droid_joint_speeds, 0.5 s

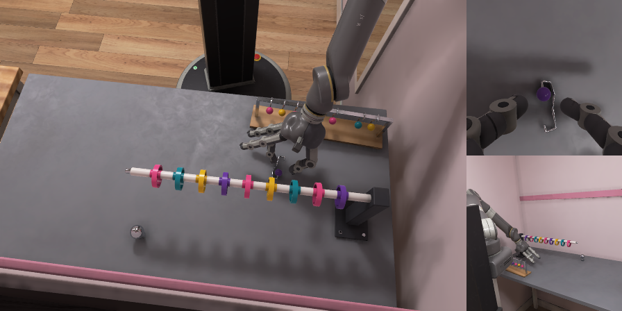R joints -48 63 -42 107 -132 -17 -61, 634 22 858, 29 -35 -89, -64 -76 9, 38, tips 0 -32 176, 30 122 160, 0 30 178, -30 124 157. Torso joints 858. Base. Camera 957 -191 1784, -37 7 -92, 20 98 0

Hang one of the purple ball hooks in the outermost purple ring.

[0.10, 0.08, 0.08, -0.07, 0.02, 0.07, -0.05, 0.75, 0.000, 0.000, 0.000, 0.000, 0.004, -0.003, 0.000, 0.000, 0.000, 0.000, 0.004, -0.004, 0.000, 0.000, 0.000, 0.000]
